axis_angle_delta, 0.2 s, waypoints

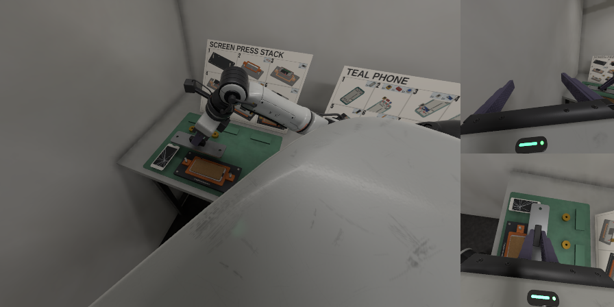R 480 -222 94, 46 22 -86, 43 -90 1, 17. L 361 384 427, 91 -41 -11, -41 -91 0, 128. Base. Head -42 52. Camera 125 -51 505, 45 -41 -79, -68 -74 0

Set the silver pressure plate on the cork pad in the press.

right position: -4.9 1.5 -0.3; rotation: 0.31 0.90 0.31 0.4; gripper: 0.0
left position: 0.0 0.0 0.0
base: 0.0 0.0 0.0
head: 0.1 0.0
